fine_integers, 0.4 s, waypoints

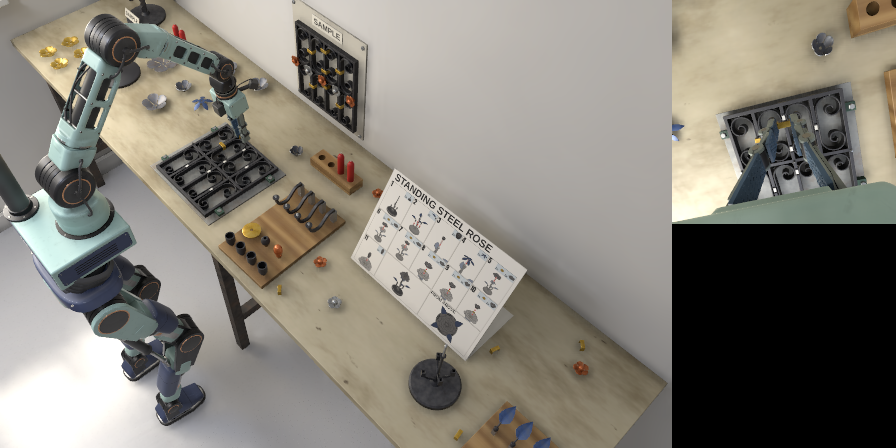R 555 40 98, 14 1 -99, 2 -100 -1, 22. Base. Camera -162 -1185 1468, 40 45 -80, 74 -67 0
55495,4035,9805,-31271,-289,-2155,2211,0,0,0

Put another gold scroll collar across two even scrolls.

51642,-1683,6400,-31381,87,-2058,43,-1,-22,0
